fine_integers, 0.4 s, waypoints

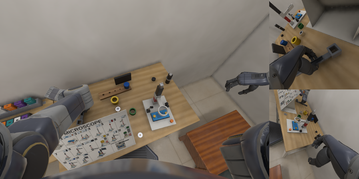R 406 -527 304, 0 0 -100, 44 90 0, 44, tips 15 17 124, 24 76 126, 6 76 125, -10 40 66, -21 39 59. L 391 369 43, 1 15 -99, 2 99 15, 15, tips 16 -33 123, 24 -63 125, 6 -63 124, -10 -41 57, -21 -40 52. Base. Head 0 60. Camera 100 0 853, 49 0 -87, 0 -100 0
40578,-52661,30360,-7065,-30594,57,4417,1463,1718,12438,2388,7630,12567,606,7639,12524,-972,4004,6573,-2139,3904,5923,39112,36945,4264,368,31269,2353,1543,1606,-3269,12345,2381,-6324,12518,584,-6301,12425,-958,-4103,5735,-2138,-4034,5206,0,0,0,5,10524

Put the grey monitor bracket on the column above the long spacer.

40569,-52700,30373,-7190,-30544,67,4447,1476,1678,12438,2385,7634,12565,603,7643,12520,-976,3995,6571,-2118,3907,5929,40296,33820,8441,375,31287,2352,129,1704,-5669,11445,2210,-5136,12135,594,-5254,11972,-966,-4118,5715,-2081,-3990,5243,-2,-81,-2,22,10510
